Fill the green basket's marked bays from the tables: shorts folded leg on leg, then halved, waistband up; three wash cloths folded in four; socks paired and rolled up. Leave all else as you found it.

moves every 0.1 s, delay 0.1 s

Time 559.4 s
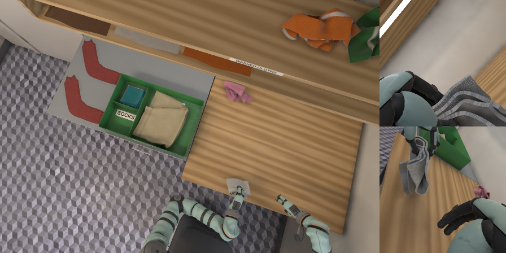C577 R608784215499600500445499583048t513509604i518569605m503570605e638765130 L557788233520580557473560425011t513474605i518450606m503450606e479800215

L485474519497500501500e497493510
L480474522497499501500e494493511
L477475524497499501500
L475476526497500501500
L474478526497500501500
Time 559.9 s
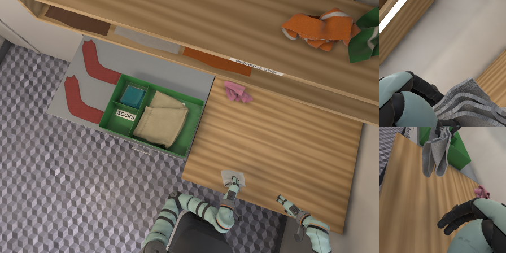C577 R608784215499600500445499583048t513509604i518569605m503570605e638765130 L549776244518584552472555421011t513474605i518450606m503450606e477796219

L473481525498500501500e486492513
L472483525498500501500e482491515
L471484526e480491514
L469484526499499501500e478491512
L468486526499499501500e475490512
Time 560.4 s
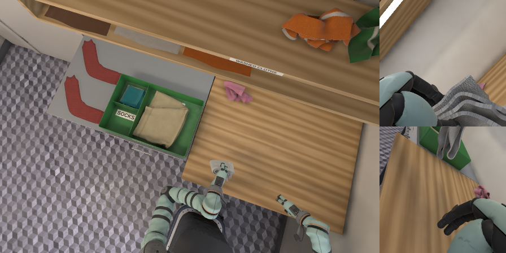C577 R608784215499600500445499583048t513509604i518569605m503570605e638765130 L533765260517587547471550418011t513474605i518451606m503451605e469793226

L468488525499500500500e473490511
L468489525498500500500e472491509
L468490525e472490507
L469492523e471491505
L471494522e472492503
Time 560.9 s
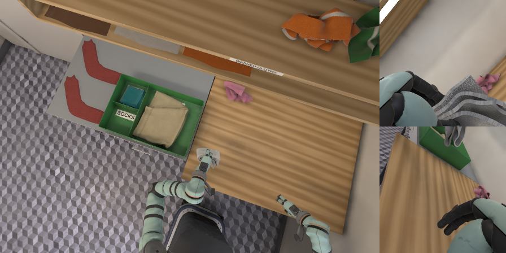C577 R608784215499600500445499583048t513509604i518569605m503570605e638765130 L516760275516588544471547417011t513474605i518451606m503451605e454788231

L472494521
L472494520
L473495519
L473497519500499501500
L479497514
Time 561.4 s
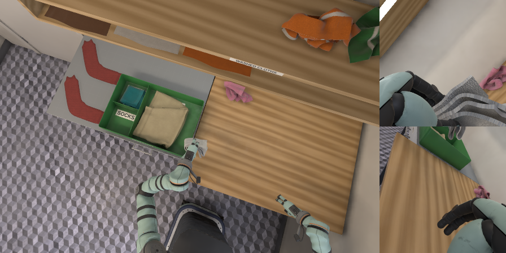C577 R608784215499600500445499583048t513509604i518569605m503570605e638765130 L502758286516588545471547417011t513474605i518451606m503451605e439784232

L490498506
hold
L499498499
hold
hold
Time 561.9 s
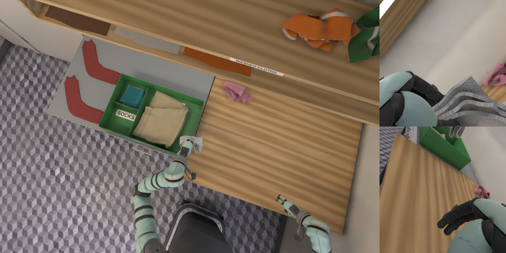C577 R608784215499600500445500583048t513509604i518569605m503570605e638765130 L497757290515588545471547417011t513474605i518451606m503451605e435783231

hold
hold
hold
hold
B501505500
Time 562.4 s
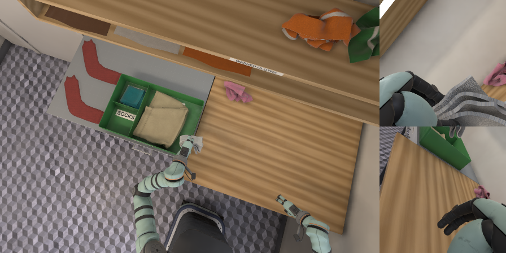C577 R608784215499600500445500583048t513509604i518569605m503570605e638765130 L497757290515588545471547417011t513474605i518451606m503451605e435783231

B504513500
B507522500
B509530500
B511537500
B513543500
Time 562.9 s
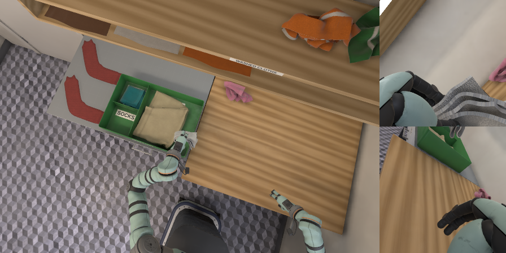C577 R600784222499600500445499583048t513509604i518569605m503570605e631765136 L488757297515588545471547417011t513474605i518451606m503451605e428783237

B515549500
B516555500
B517559500
B518562500
B519564501
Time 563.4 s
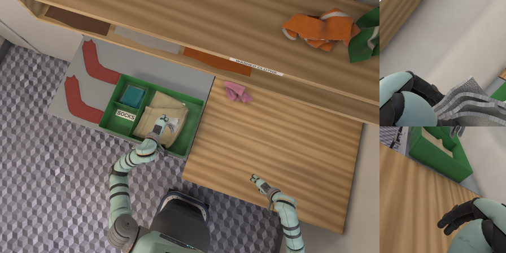C577 R575784242499600500445499583048t513509604i518569605m503570605e608765155 L464757317515588545471547417011t513474605i518451606m503451605e405783256

B520565501
B519565500
B518563500
B518561500
B517557500
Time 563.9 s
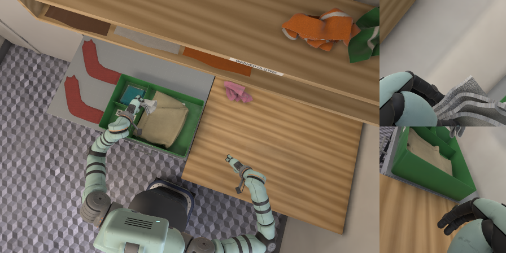C577 R546784266500600500445500583048t513509604i518569605m503570605e579765178 L434758341515588545471547417011t513474605i518451606m503451605e376783280

B516552500
B514547500
B512541500
B510533500
L502497497 B508526500
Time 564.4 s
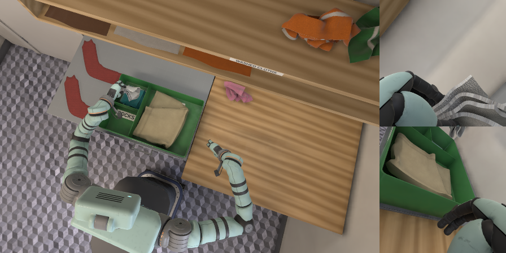C577 R524784284500600500445500583048t513509604i518569605m503570605e556765197 L412758359515588544471547417011t513474605i518451606m503451605e353783298

B505518500
B503509500
hold
hold
hold
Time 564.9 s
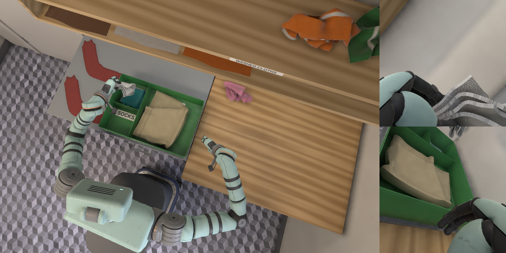C577 R519784288500600500445500583048t513509604i518569605m503570605e549765203 L407758363515588545471547417011t513474605i518451606m503451605e347783304

hold
hold
hold
hold
hold
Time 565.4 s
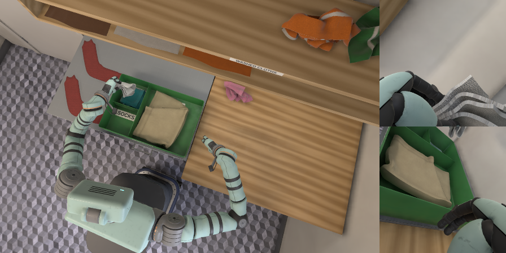C577 R519784288499600500445500583048t513509604i518569605m503570605e549765203 L408758363515588545471547417011t513474605i518451606m503451605e347783304

hold
hold
hold
hold
hold
